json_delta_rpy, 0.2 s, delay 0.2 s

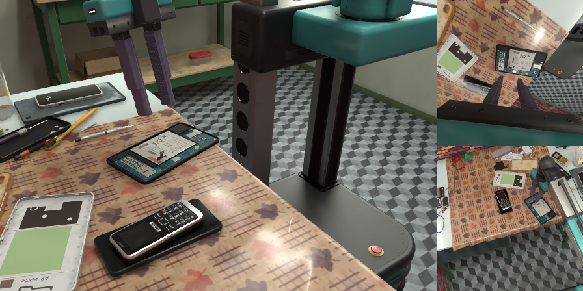R 186 -653 114, 22 7 -97, -32 95 0, 39. Camera 738 -880 383, -73 46 -51, 53 85 -1

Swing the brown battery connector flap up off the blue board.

{"arm": {"position": {"x": 0.1, "y": 0.0, "z": 0.0}, "rotation": {"roll": -0.1, "pitch": 0.2, "yaw": 0.0}}}
